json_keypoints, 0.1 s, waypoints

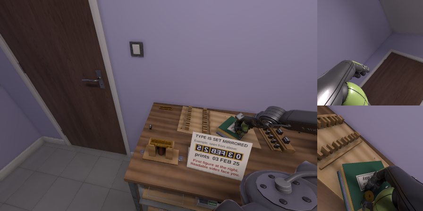R 246 -648 70, -1 0 -100, 75 -66 -1, 19, tips 18 31 123, 23 65 124, 6 65 124, -9 40 59, -21 39 54. L 340 379 493, 75 -65 13, -57 -73 -38, 96, tips 15 12 123, 21 -106 124, 4 -106 125, -13 -107 122, -28 -104 102. Base. Head -33 36. Camera 92 -47 574, 68 -44 -59, -54 -84 0
{"right": {"points": [246.7, -648.5, 190.3, 231.1, -635.2, 70.4, 260.5, -661.2, 70.1], "thumb": [17.8, 30.7, 123.4], "index": [23.3, 65.1, 124.1], "middle": [6.1, 64.8, 123.9], "ring": [-9.5, 39.7, 59.3], "little": [-21.0, 39.3, 53.6]}, "left": {"points": [249.8, 456.8, 478.0, 306.6, 336.4, 470.9, 372.6, 420.8, 515.3], "thumb": [15.0, 12.0, 123.1], "index": [21.1, -105.6, 124.2], "middle": [4.0, -106.2, 125.3], "ring": [-12.6, -106.9, 121.5], "little": [-28.1, -104.4, 102.2]}, "base": [0.0, 0.0, 0.000], "head": [-0.575, 0.628]}

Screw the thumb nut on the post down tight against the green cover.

{"right": {"points": [247.2, -650.5, 197.3, 231.9, -637.6, 77.5, 259.8, -662.7, 77.1], "thumb": [18.8, 31.7, 122.4], "index": [22.9, 64.5, 124.1], "middle": [6.0, 64.6, 123.5], "ring": [-9.5, 39.7, 61.3], "little": [-21.0, 39.3, 54.6]}, "left": {"points": [250.0, 456.3, 478.1, 306.8, 335.9, 470.9, 372.8, 420.3, 515.3]}, "base": [-0.1, 0.1, 0.001], "head": [-0.572, 0.627]}
